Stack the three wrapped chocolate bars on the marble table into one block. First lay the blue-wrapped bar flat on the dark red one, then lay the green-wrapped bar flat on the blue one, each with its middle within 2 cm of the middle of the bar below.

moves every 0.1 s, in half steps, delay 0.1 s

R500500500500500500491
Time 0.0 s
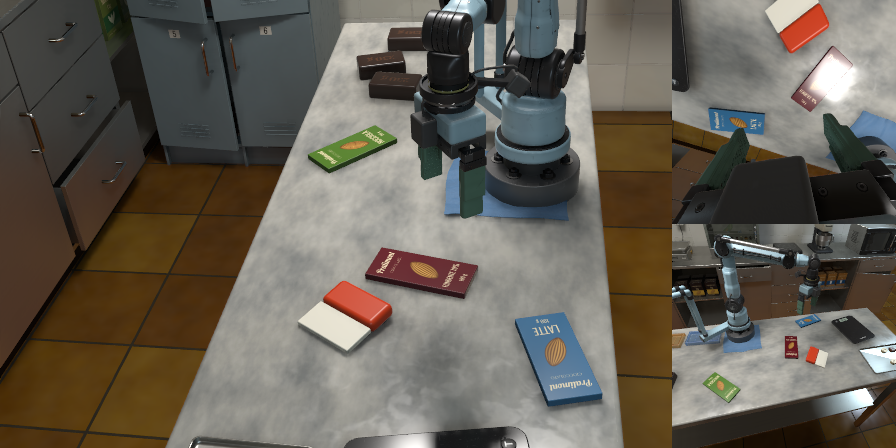C535 R518667488500600500462500592094

R504504496500498500500
R511512489500494500500
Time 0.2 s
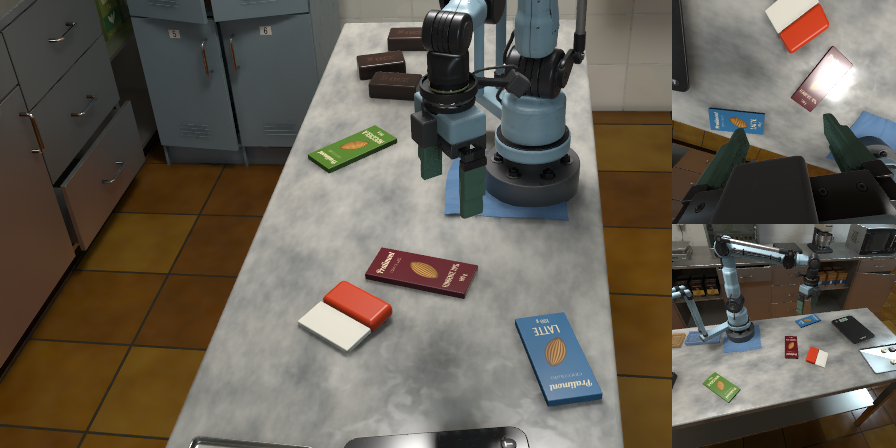C535 R518667488500600500462500592094

R521522481500484500500
R529532474500472500500
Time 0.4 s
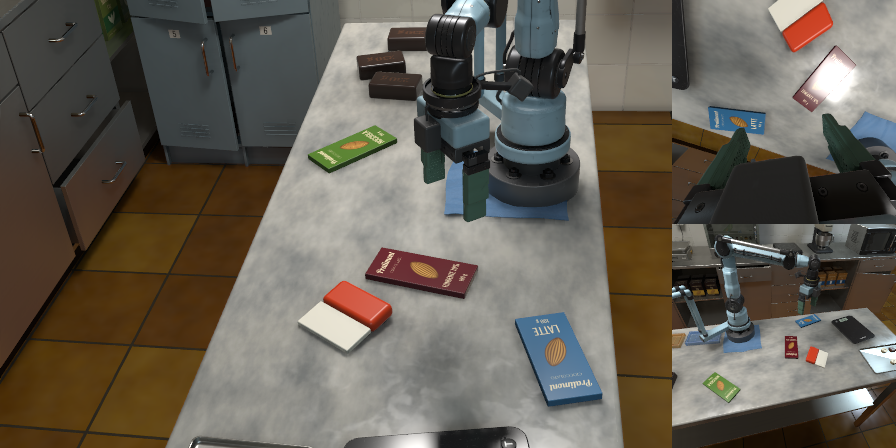C535 R520668487500600500459500591085

R534538470500464500500
R536538466500460500500
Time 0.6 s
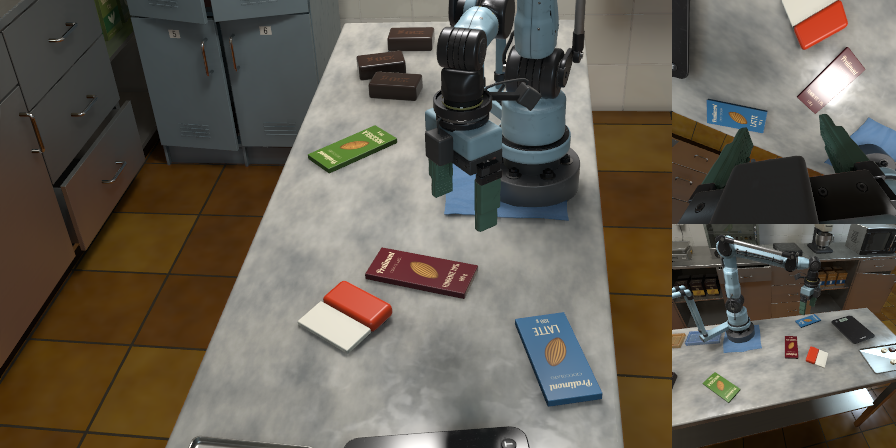C535 R523672484500600500449500586085

R536538466500460500500
R536540466500460500500
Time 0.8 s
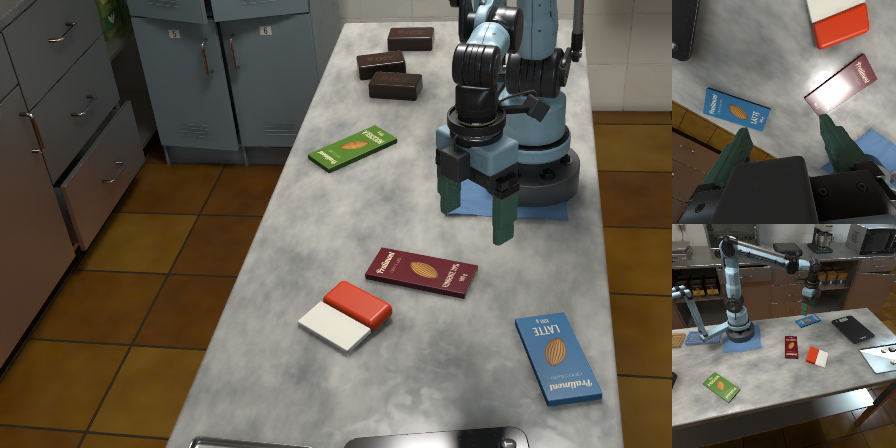C535 R526676481500600500438500578085

R536540466500460498500
R534538466500460498500
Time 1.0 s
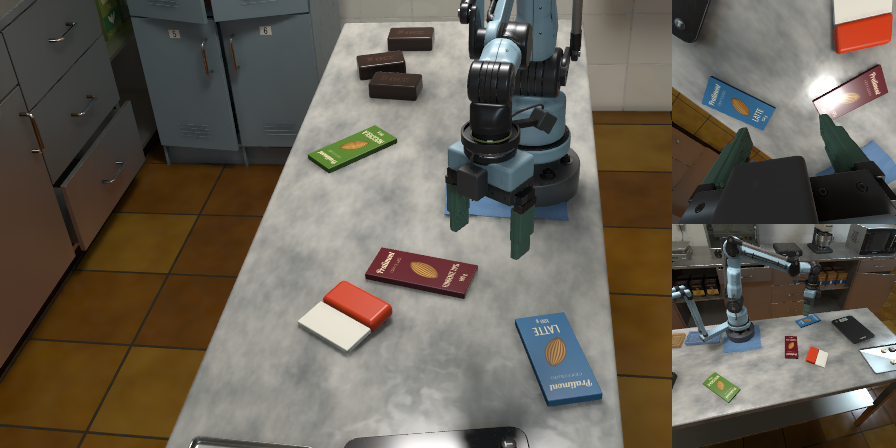C535 R530680477500600500428500569085

R534540466500460500500
R536540468500460500500
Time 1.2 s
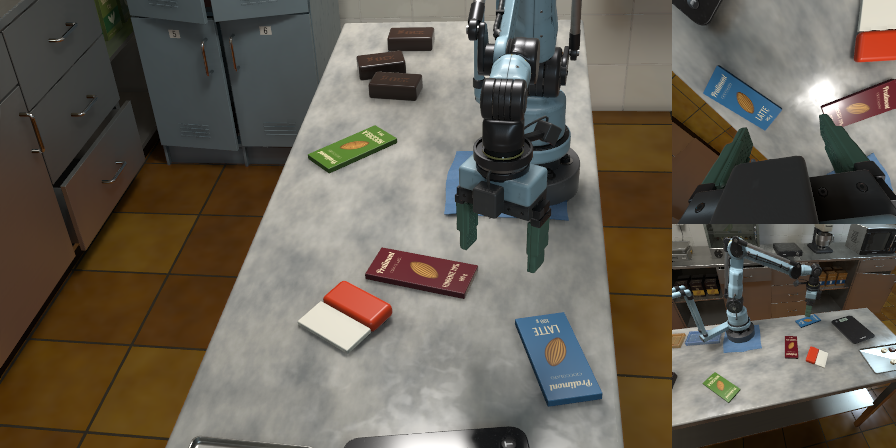C535 R533684474500600500419500558085

R534542468500460500500
R534542468500458498500
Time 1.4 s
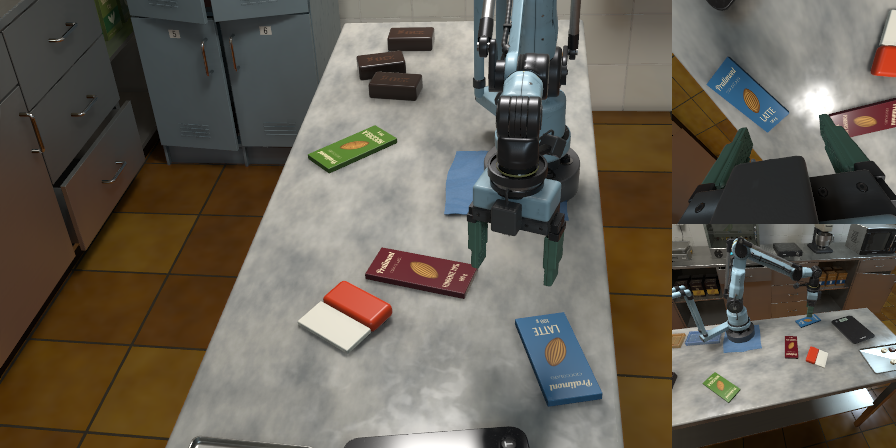C535 R537688471500600500411500546085

R532544470500460500500
R532544472500460500500
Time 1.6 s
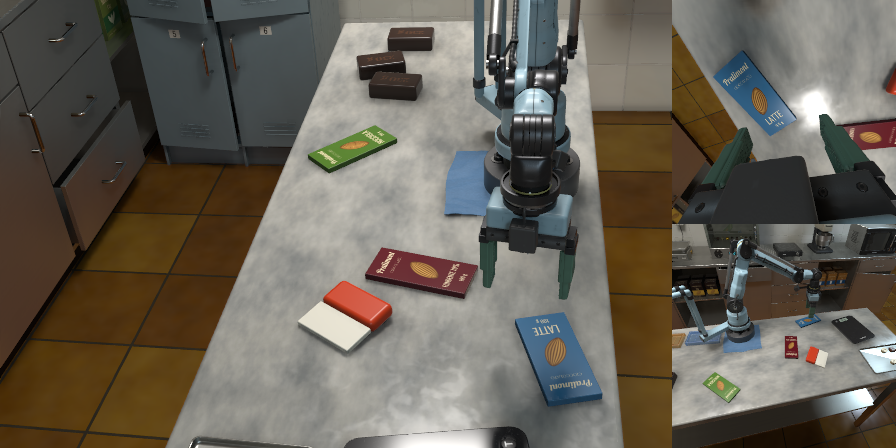C535 R540692468501600500405500532085

R530548472500460500500
R528548472500460498500
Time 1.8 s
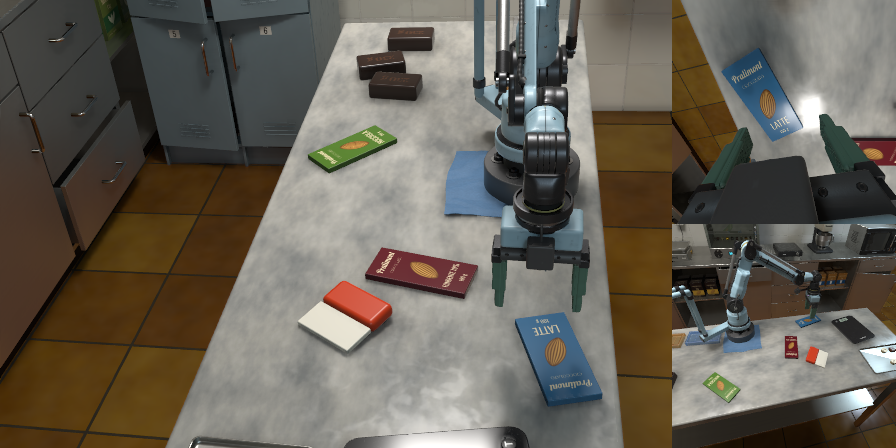C535 R544697465500600500402500519085

R525550477500462498500
R521550481500466500500
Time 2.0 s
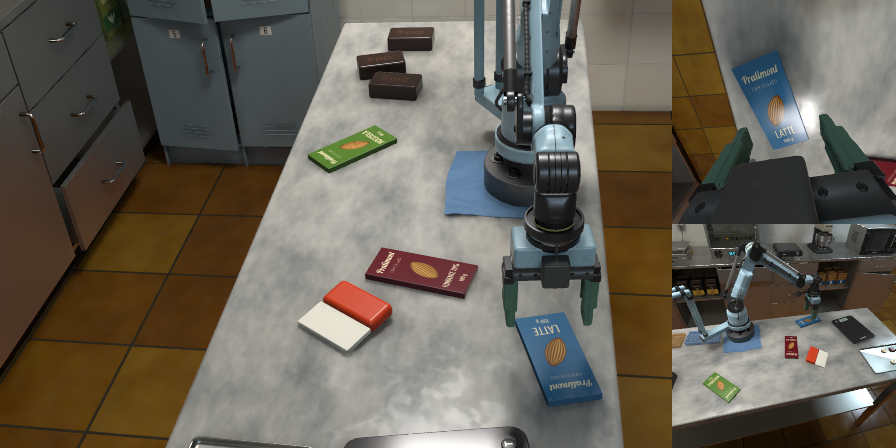C535 R546702462501600501400501505085

R515542485498476500500
R509530489
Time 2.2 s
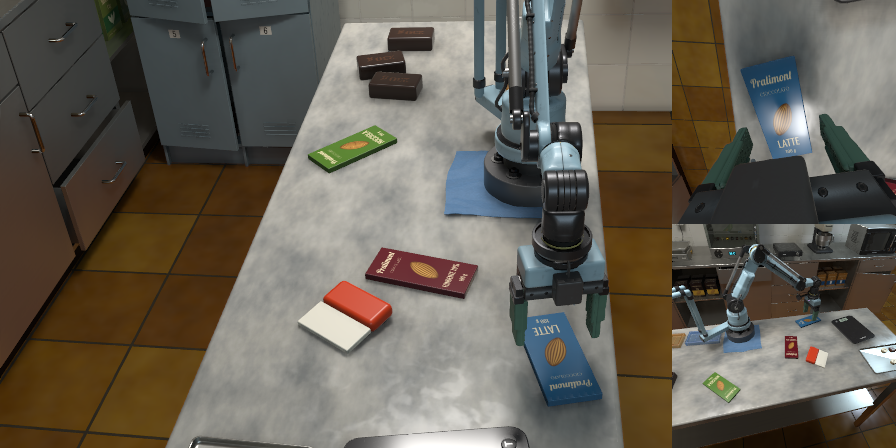C535 R548707460500600501400500494085

R506518496
R502508500500500500500
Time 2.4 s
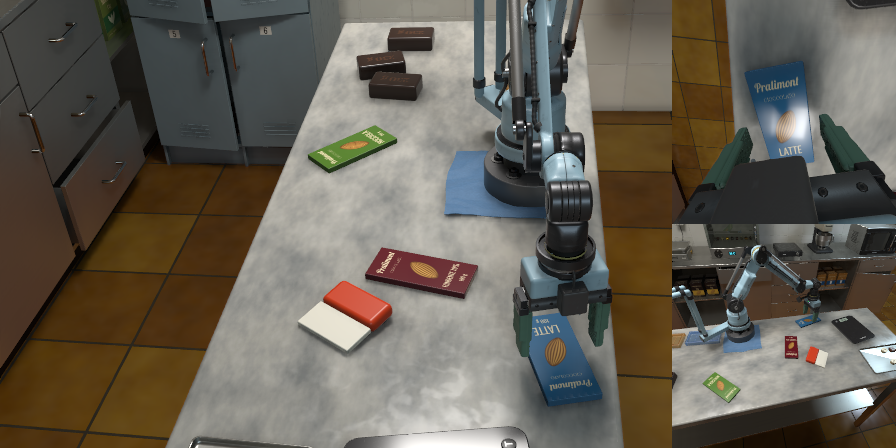C535 R549710459501600500400501491085

hold
hold
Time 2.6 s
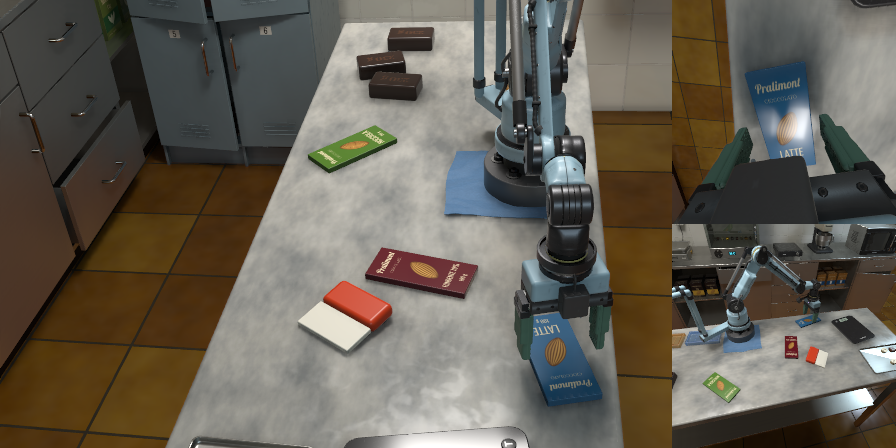C535 R549710459501600500400500491085

R499498510
R495496520
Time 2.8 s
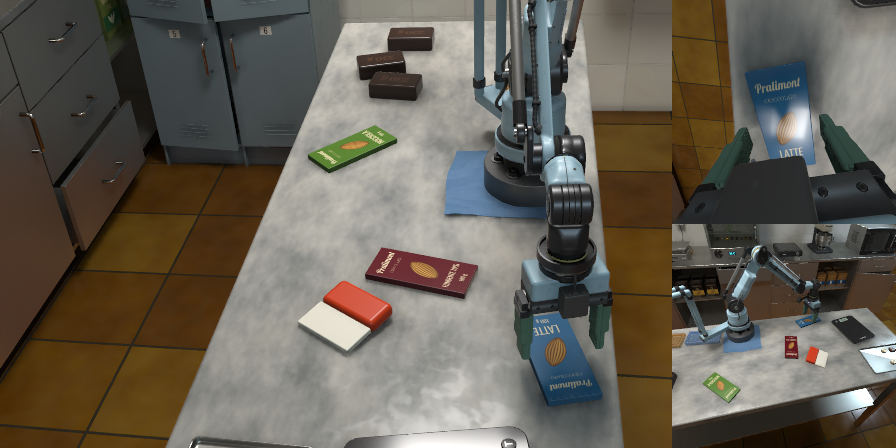C535 R549710459500600500400500491085

R495496524
R495496520
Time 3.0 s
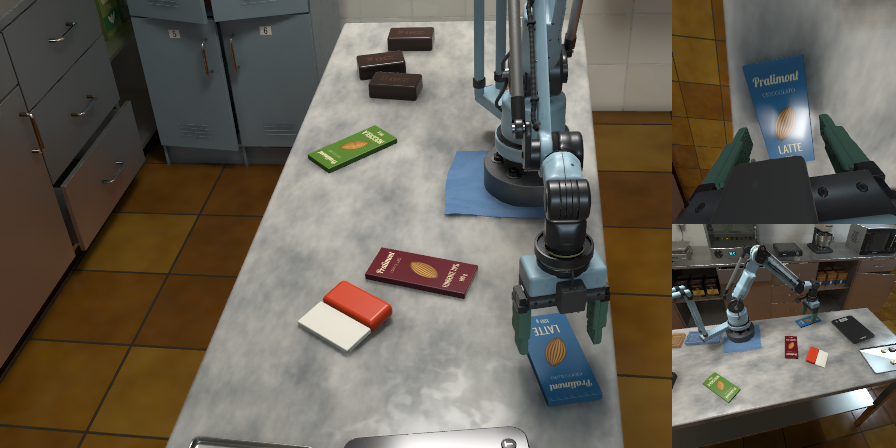C535 R549710462501600500400500491085

R499498512
hold
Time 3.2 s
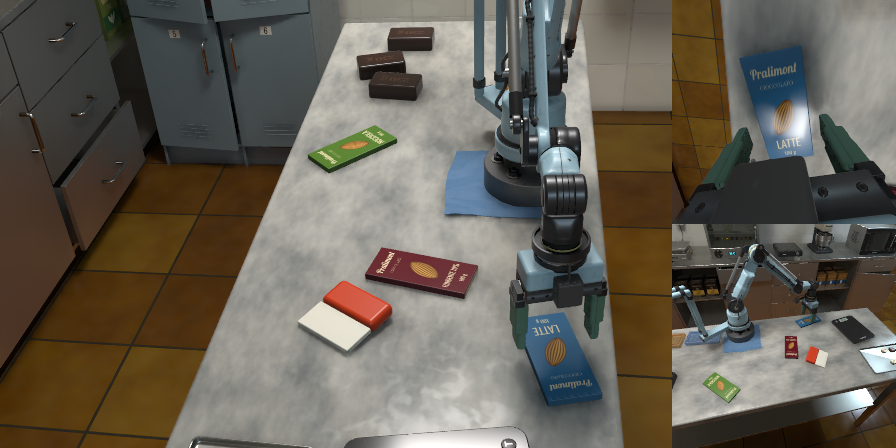C535 R548709464501600500400500491085

hold
hold
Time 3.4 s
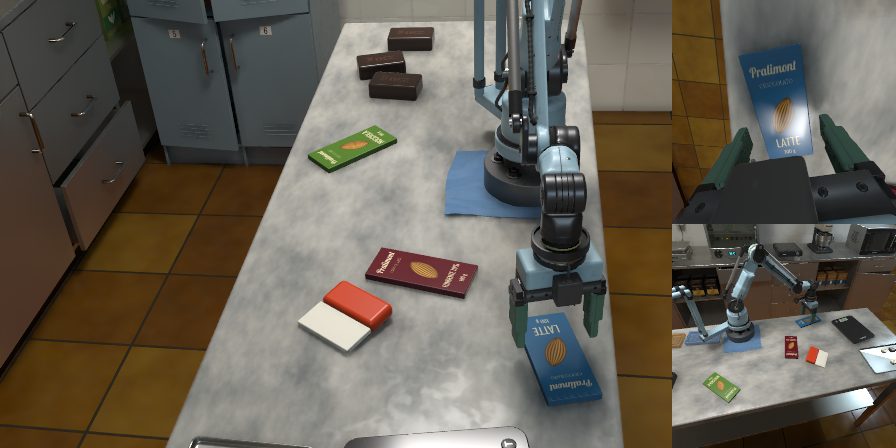C535 R548709464501600500400500491085

R500506496
R501514490
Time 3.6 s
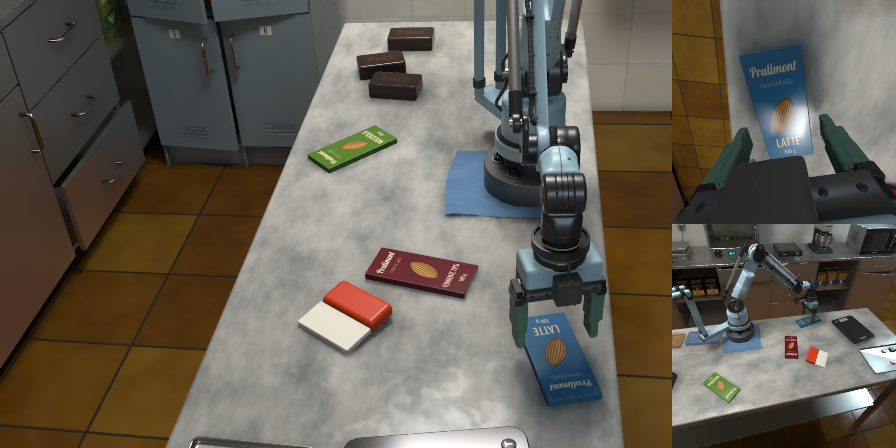C535 R548709464501600500400500491085

R501522486
R501524486500500500490
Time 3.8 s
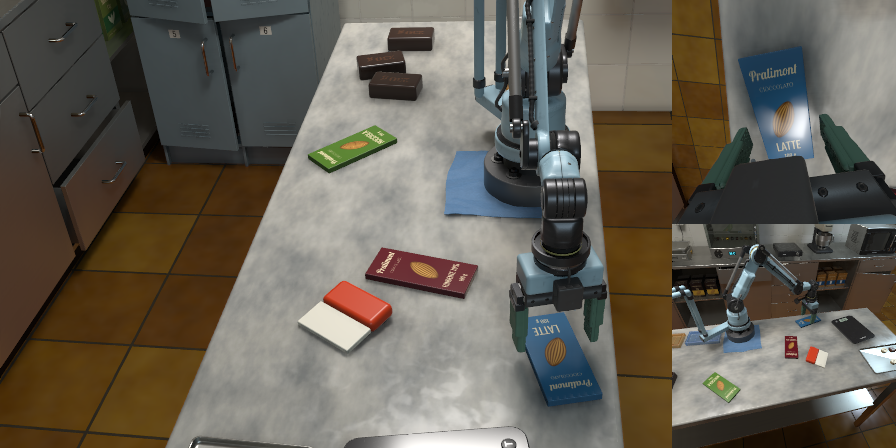C535 R549711463501600500400500491085

R502524492
R502522496
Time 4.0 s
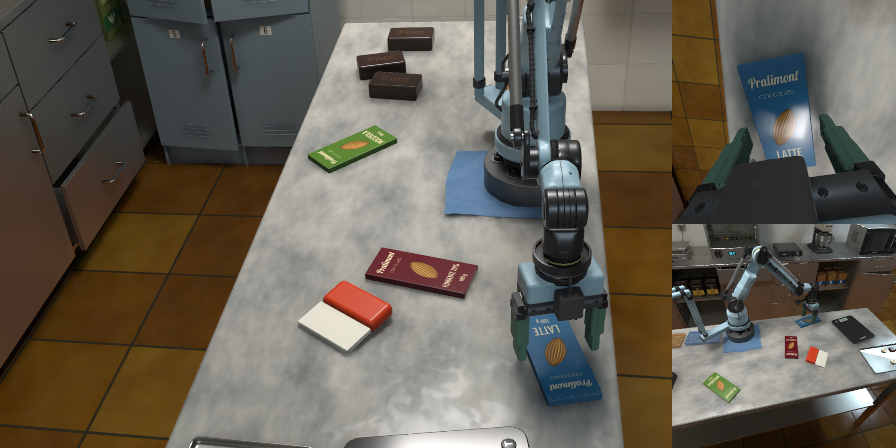C535 R549714461501600500400500491085

R500516498
R500510500
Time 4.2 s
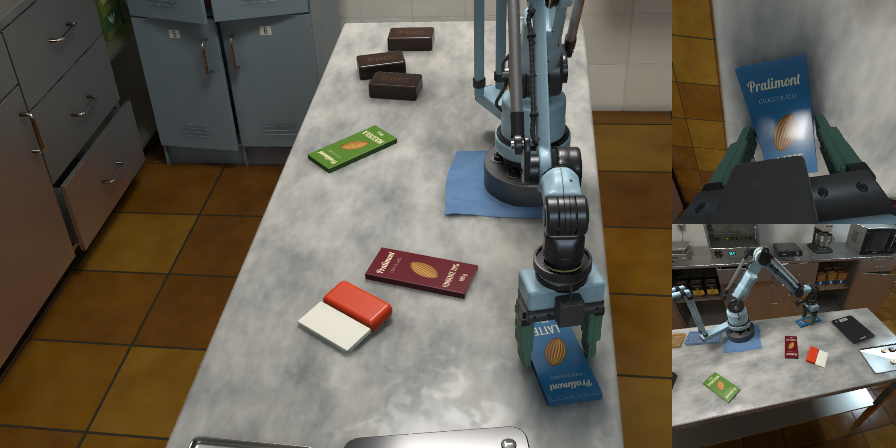C535 R549716461500600500400500491075

hold
R500502500
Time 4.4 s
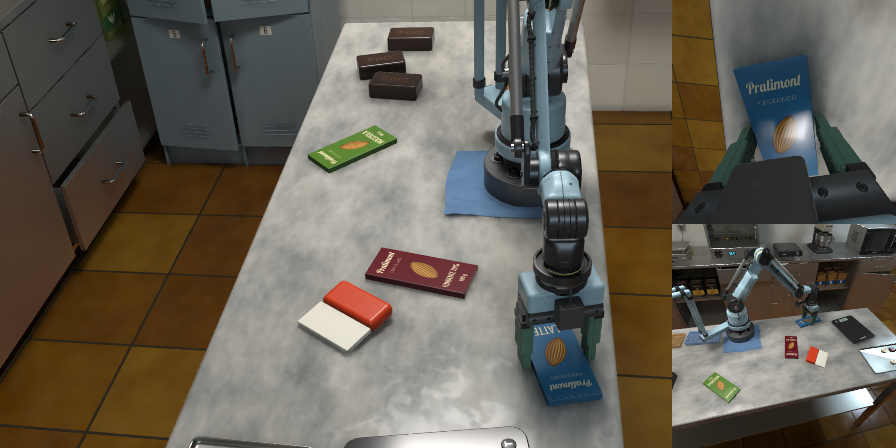C535 R549717461500600500400500491075

hold
hold
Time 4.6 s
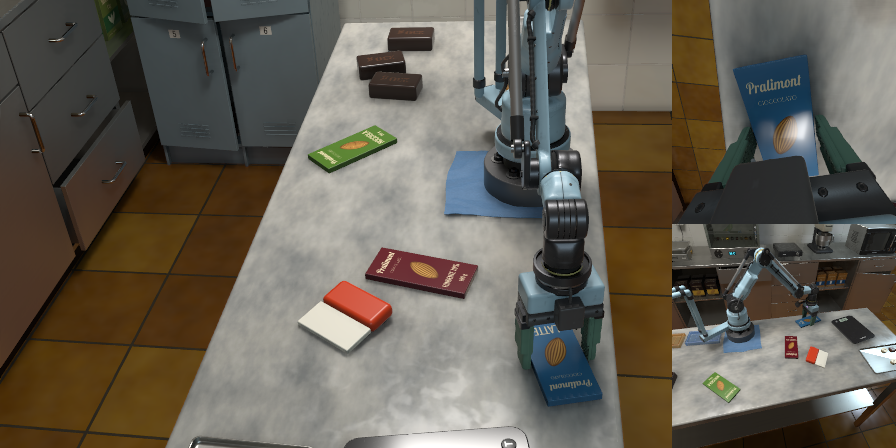C535 R549717461501600500400500491075

R500500500500500500495
hold
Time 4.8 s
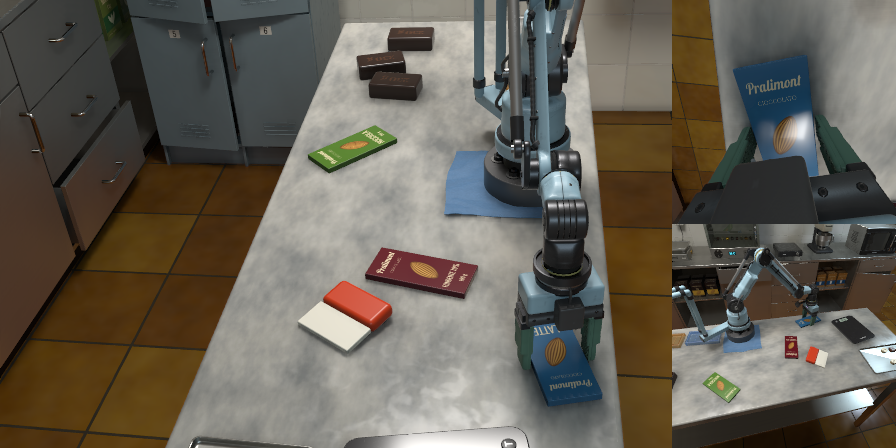C535 R549717461501600500400500491075

hold
hold
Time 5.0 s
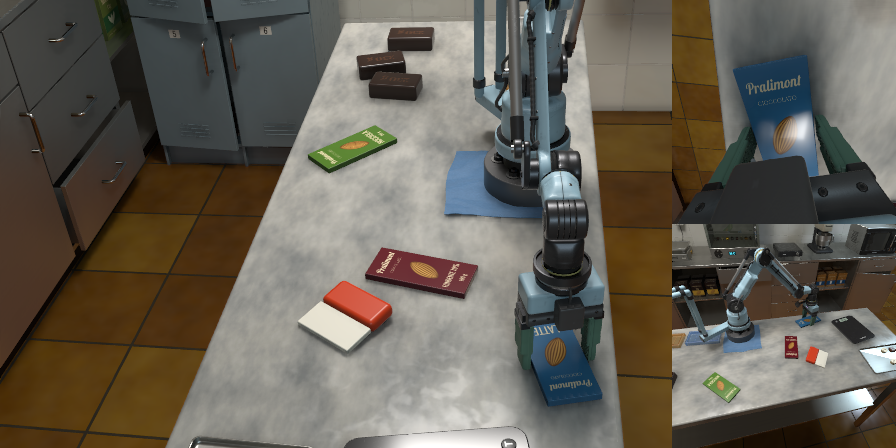C535 R549717461501600500400500491074

R500500500500500500495
hold
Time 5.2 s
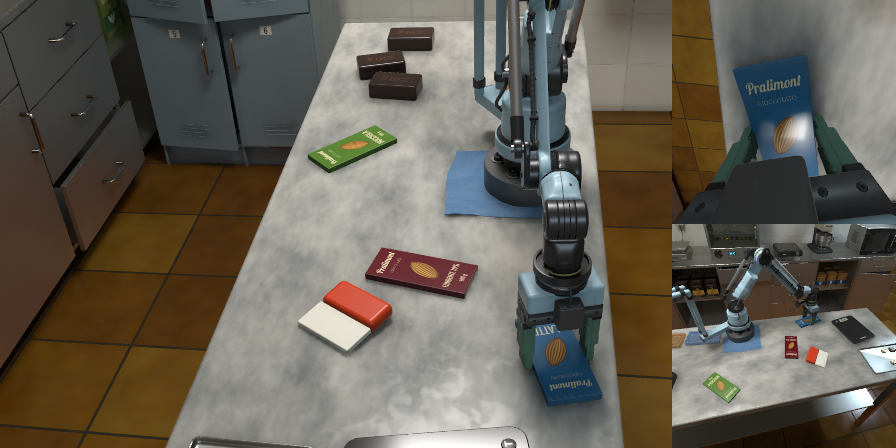C535 R549717461500600500400500491069

hold
hold
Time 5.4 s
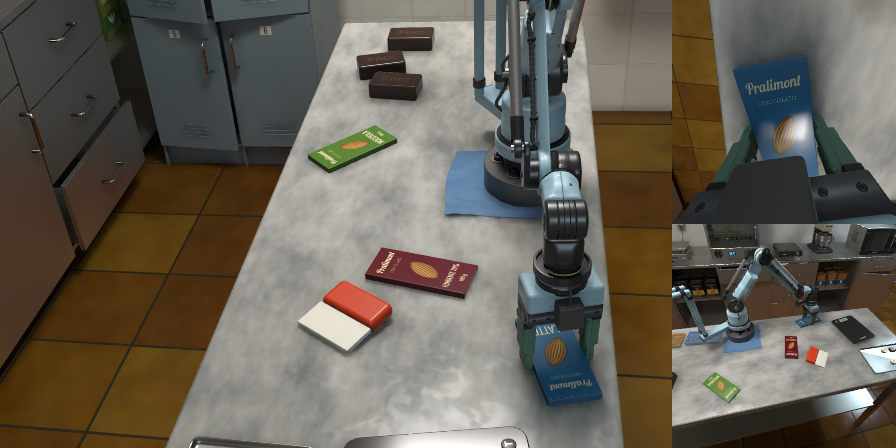C535 R549717461500600500400500491069

R500496500500500500505
R500486500
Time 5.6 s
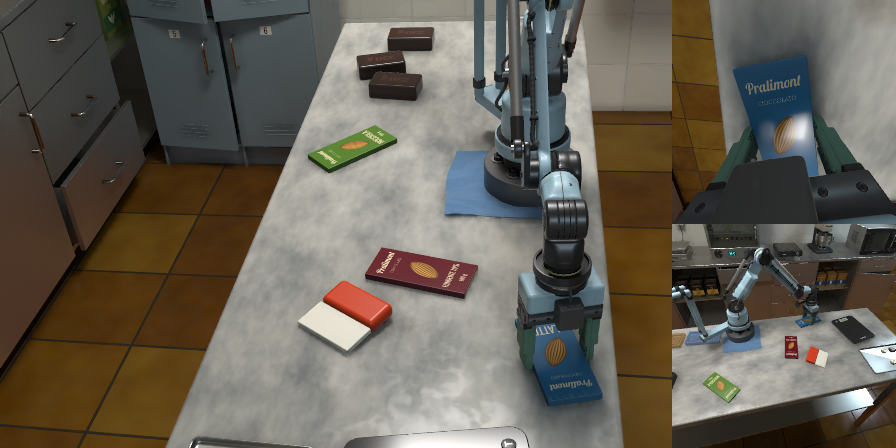C535 R549717461500600500400500491069

R498470502500498500500
R496452504500494500500
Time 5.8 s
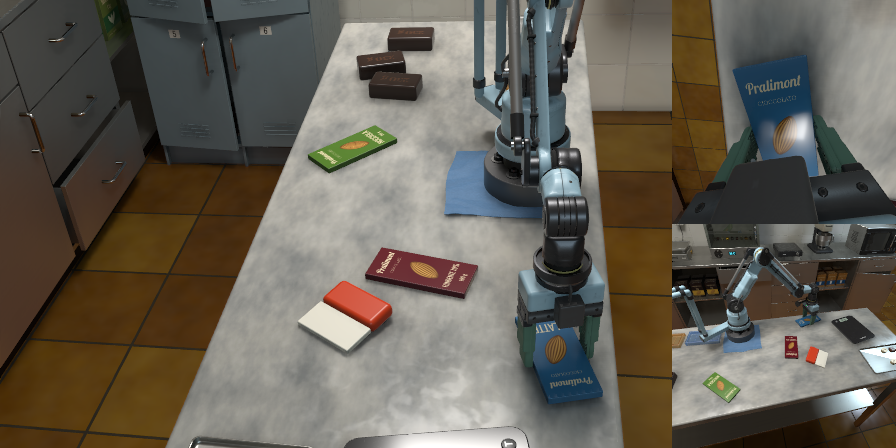C535 R549715461500600500400500491069

R489440515500484500500
R479434527500472500500
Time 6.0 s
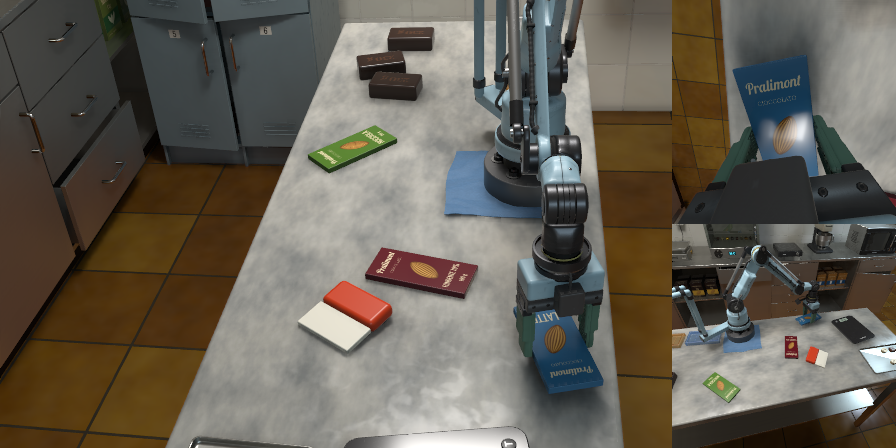C535 R548710462501600500401500488069

R466442542500464500500
R455458555502462500500
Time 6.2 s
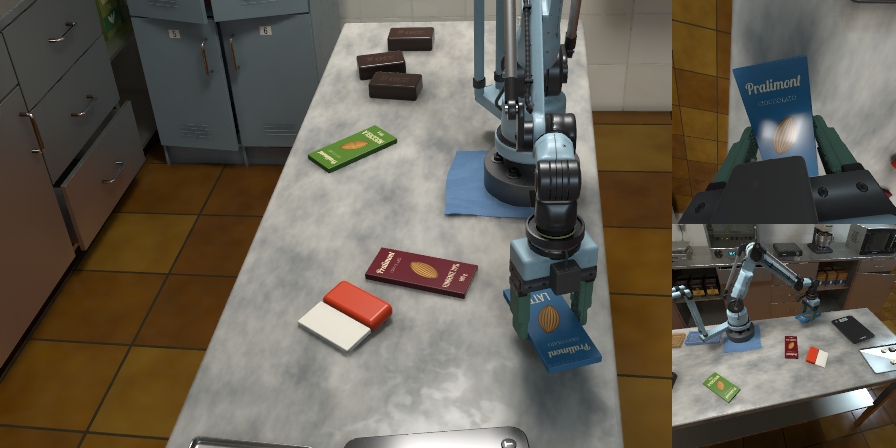C535 R546703465501600500403501477069

R448476565502462500500
R446490569500462500500
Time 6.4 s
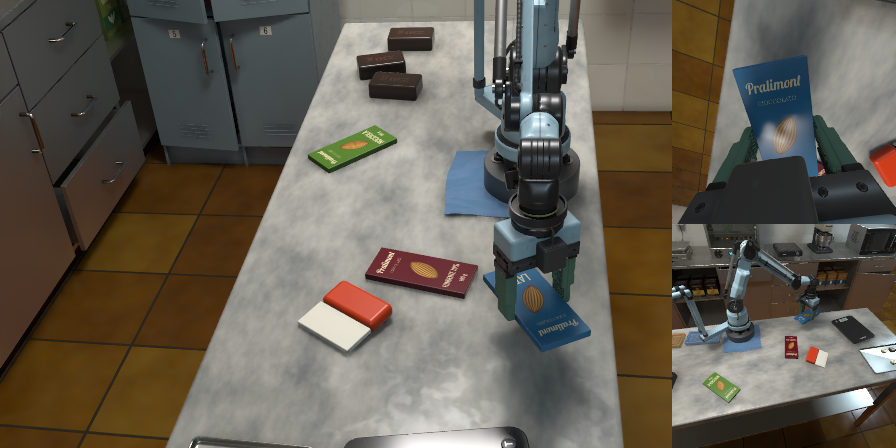C535 R541699471501600500407501464069

R446496567500462500500
R446498567502460502500
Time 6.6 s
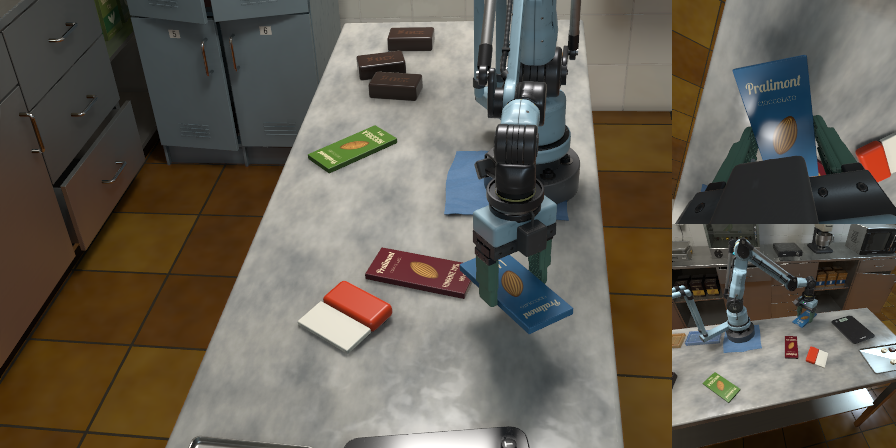C535 R536699478501600500412501452069

R446500569502460502500
R446500569500460500500
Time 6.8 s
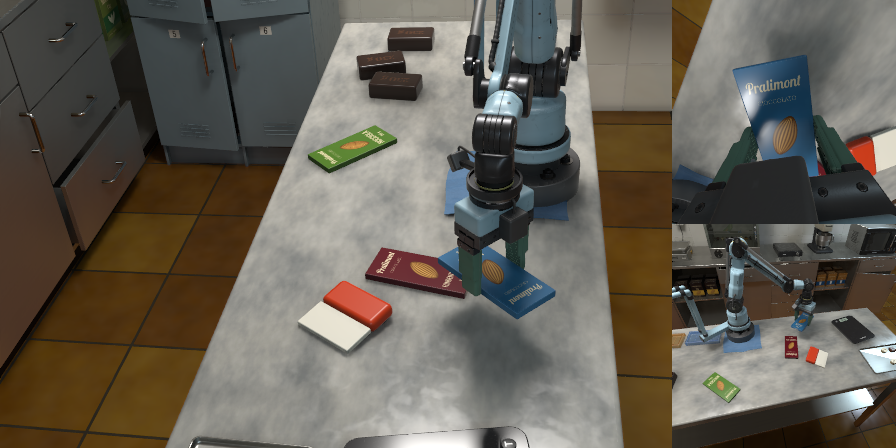C535 R530699485500600500420501441069

R446502569500462500500
R444502567500462500500
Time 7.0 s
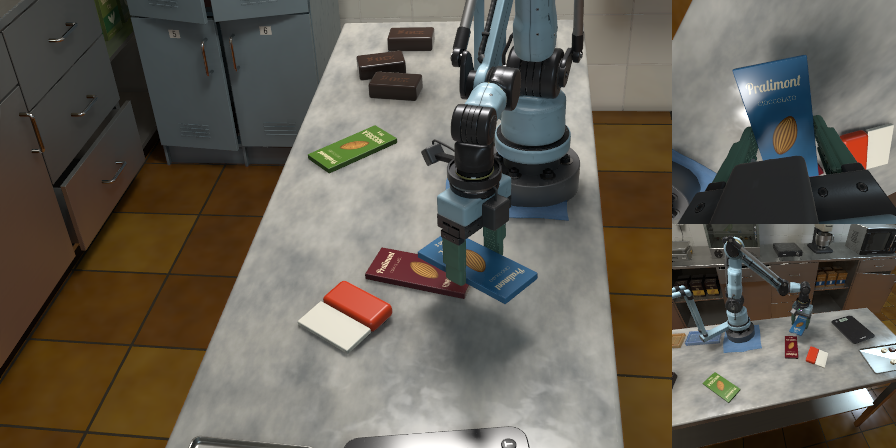C535 R525699492501600500428501430069

R446506567502462502500
R448514565502462502500
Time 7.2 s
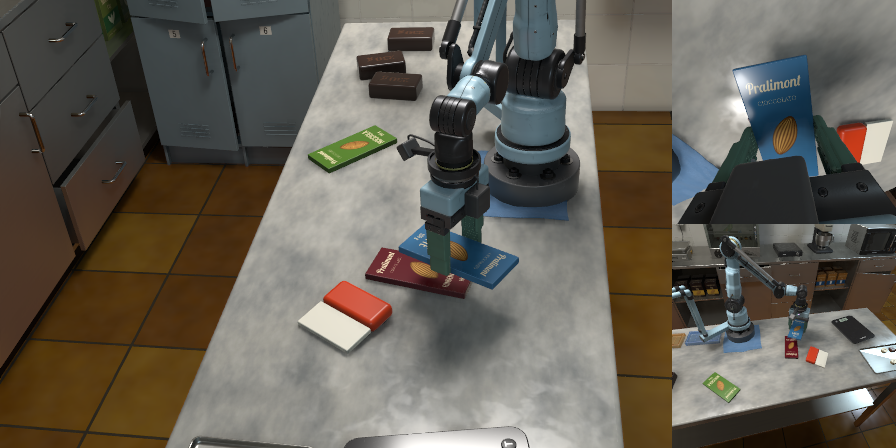C535 R519699498501600500438500421069

R455522557502466500500
R464528544500472500500
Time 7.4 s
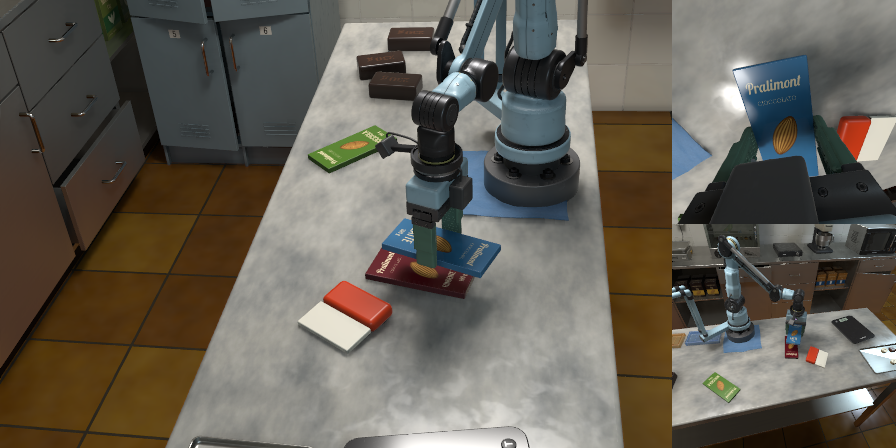C535 R514701505500600500449500414069

R476528531500482500500
R485524519
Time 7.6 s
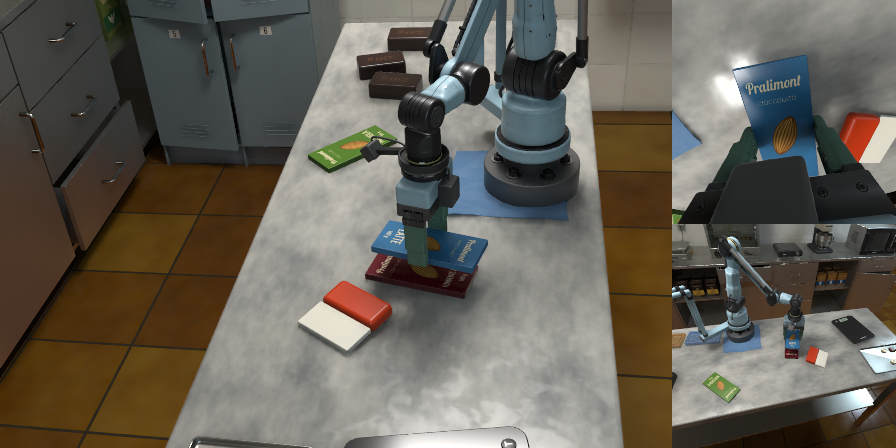C535 R511704509501600500457500410069

R492516508
hold
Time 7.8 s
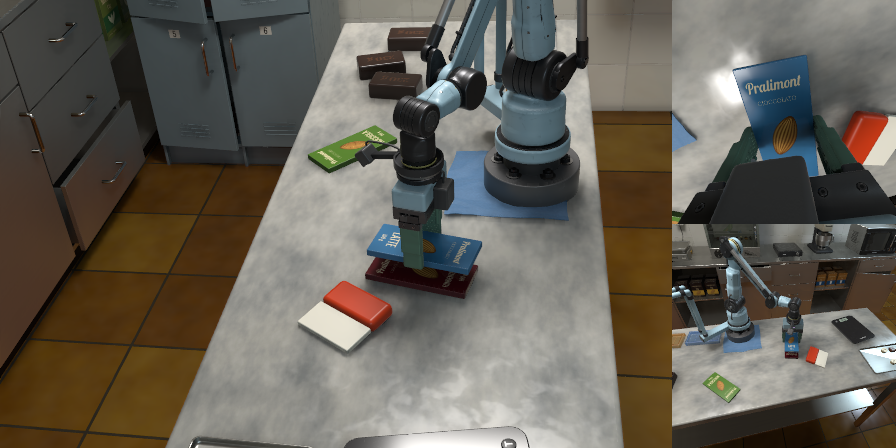C535 R509706511500600500458500409069

hold
hold
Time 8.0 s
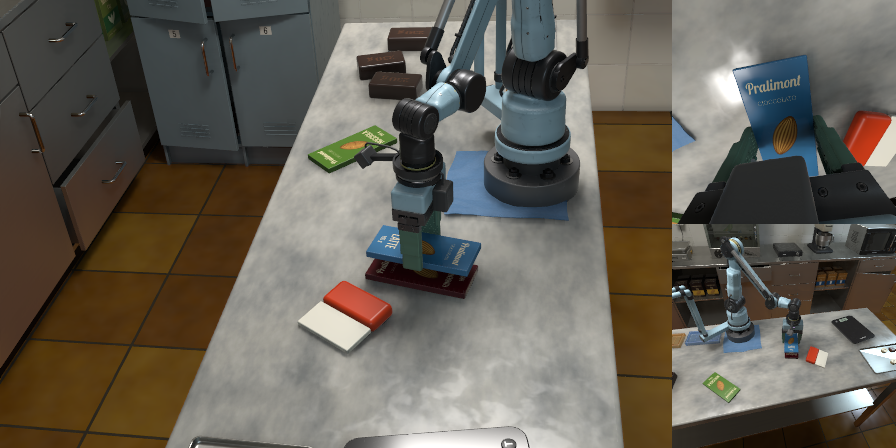C535 R509707511500600500458500409069

R500506498500498500500
R500514500
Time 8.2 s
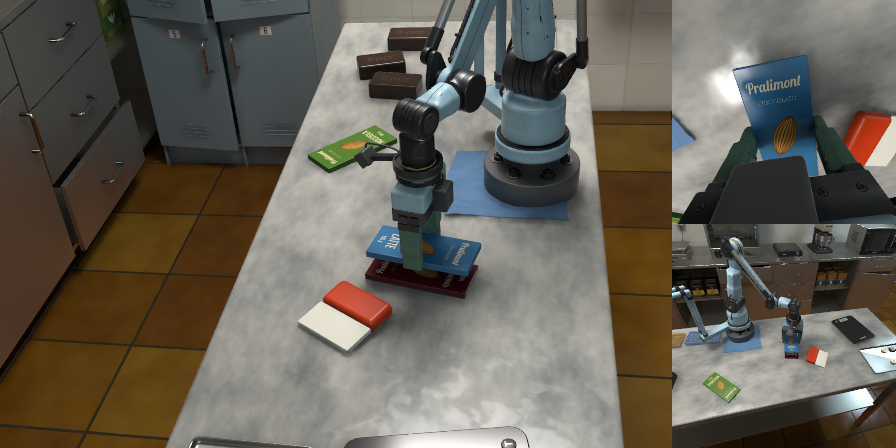C535 R509707511500600500458500409069

R500524500
R502526500
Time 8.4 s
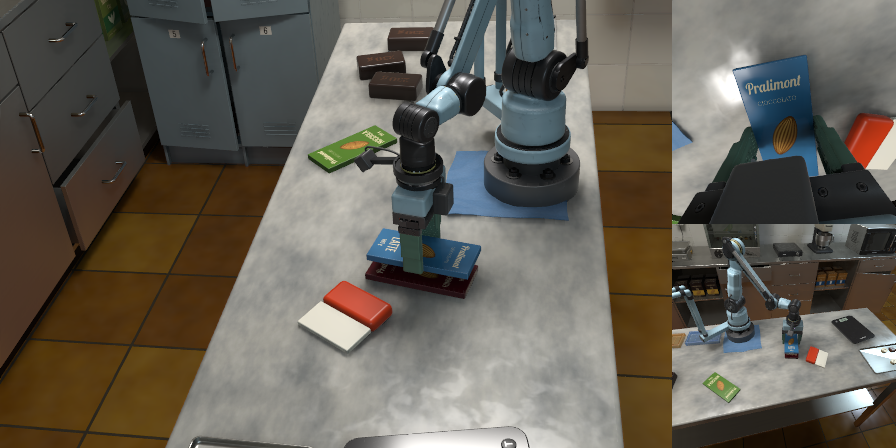C535 R509708511500600500459500409069

R502524498
R500520500
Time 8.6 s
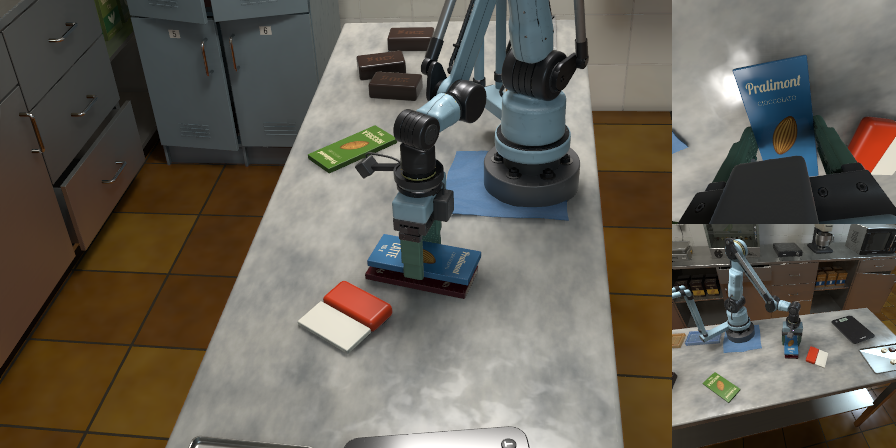C535 R510711511500600500459500409069

R498516500
R500510500500500500515
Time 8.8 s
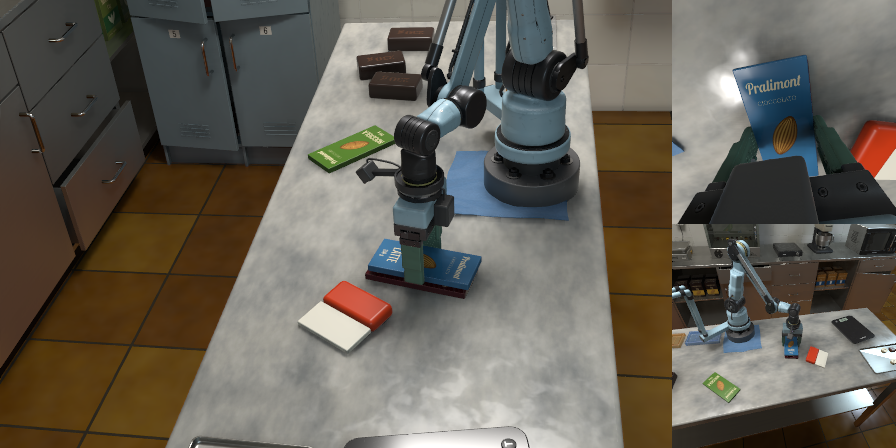C535 R509713511500600500459500409069

hold
R500502500
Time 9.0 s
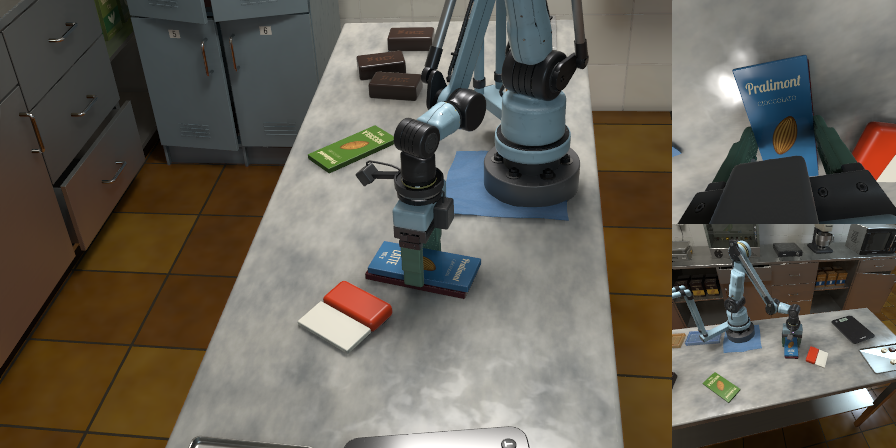C535 R509714511500600500459500409069

hold
hold
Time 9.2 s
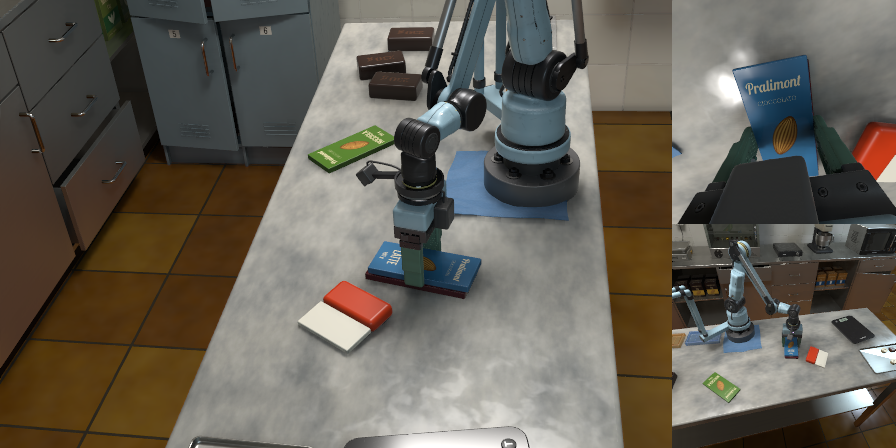C535 R509714511500600500459500409070

hold
hold
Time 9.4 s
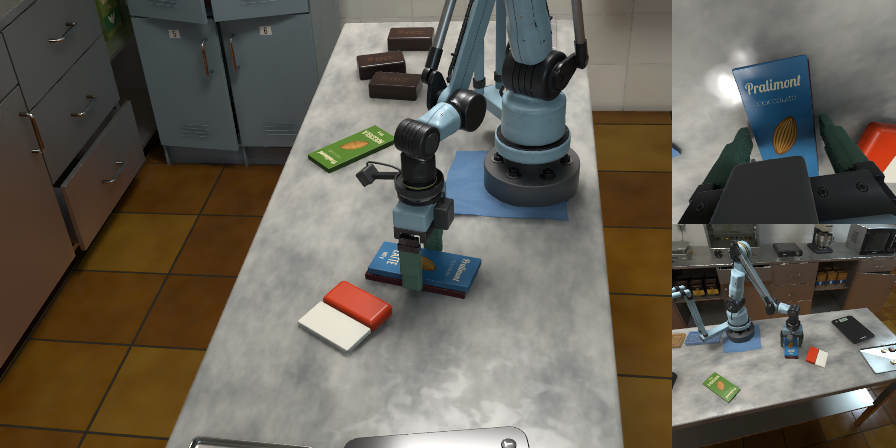C535 R509714511500600500459500409084

hold
R500490500
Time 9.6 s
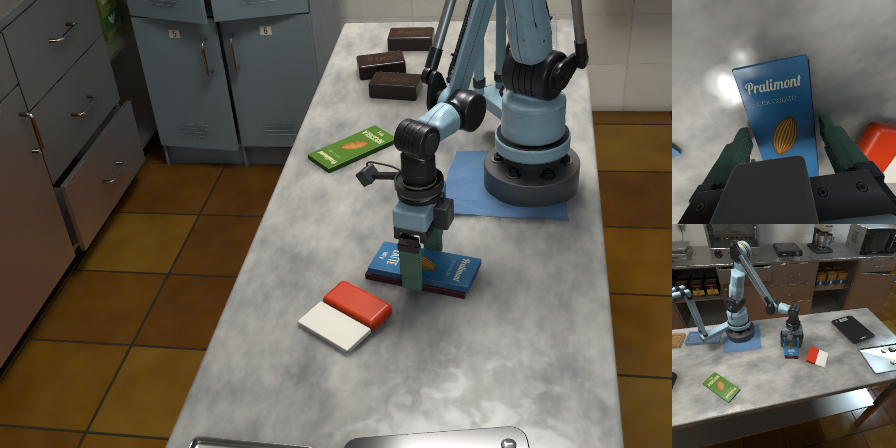C535 R509714511500600500459500409084

R500478500500502500500
R500460506500504500500
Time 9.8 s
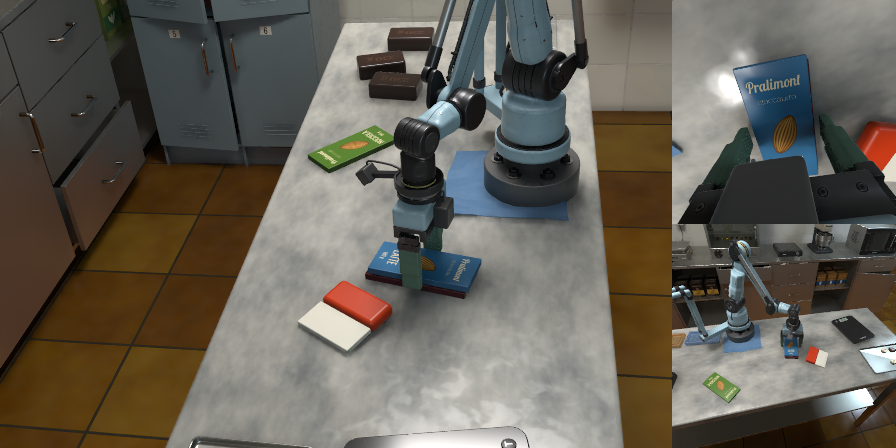C535 R509713511500600500459500409084

R499446512500510500500
R493446526500520500500
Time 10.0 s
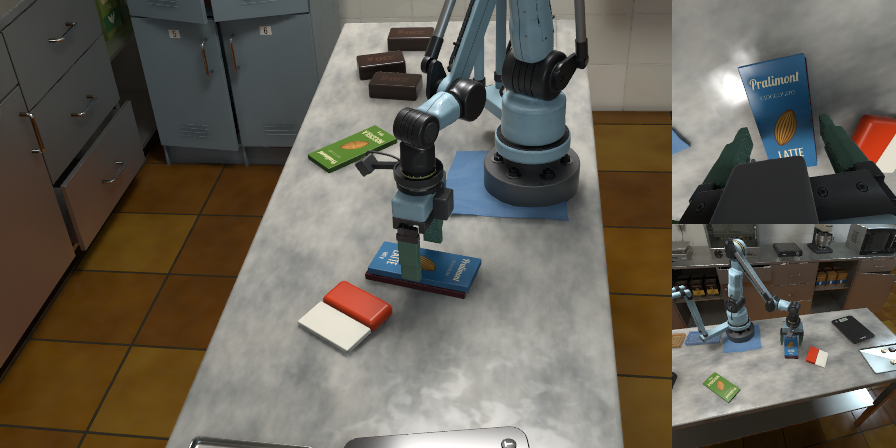C535 R509709511500600500457500410084

R488456541500532500500
R485470555500540500500
